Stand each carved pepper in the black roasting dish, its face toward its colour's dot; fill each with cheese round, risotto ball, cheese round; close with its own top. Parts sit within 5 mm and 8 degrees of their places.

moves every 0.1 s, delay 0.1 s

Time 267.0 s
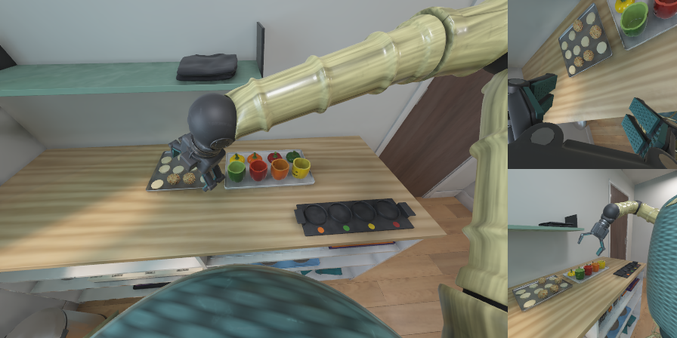C545 R462588333454581536565559451112e604513326 E511545

R490490520503504518500e513504497
R491490517502503518500e512504497
R491490514502502518500e513505497
R492489511501500517500e513506497
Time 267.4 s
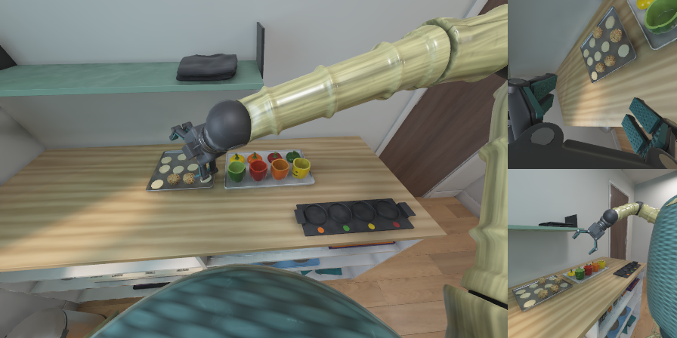C545 R457584341436565542543575450112e608514324 E511545

R494491508500498516500e513506497
R496492505499496516500e514506496
R497492501497495515500e514506496
R499492498495495514500e514504495
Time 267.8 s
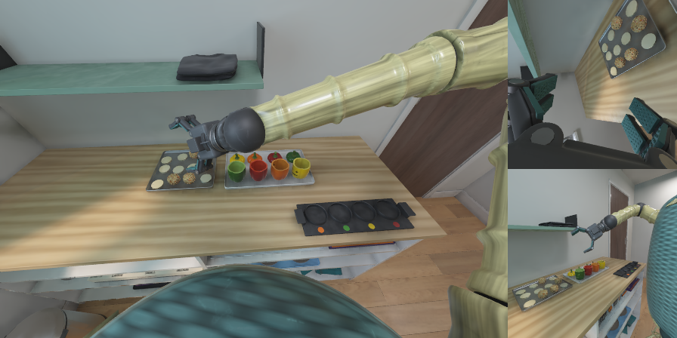C545 R455579344421548539526583450112e614516323 E511545

R502491497493494513500e515502493
R504491496491493511500e515500491
R507491495489493509500e514498489
R509493495488494507500e514497488
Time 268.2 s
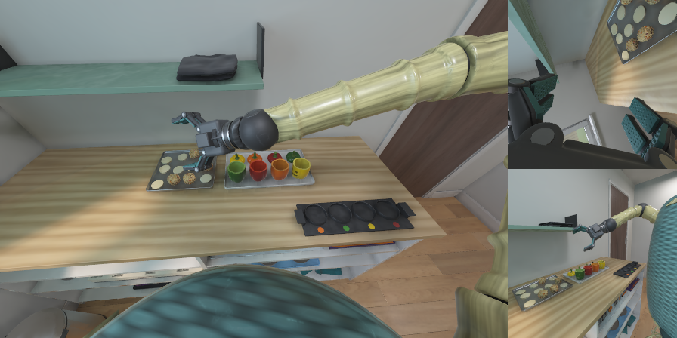C545 R456576343411537526516580442112e620516320 E511545

R511496494487494504500e513496488
R514499493487493501500e513496487
R517502493487493499500e513495487
R520505494487494497500e513496487
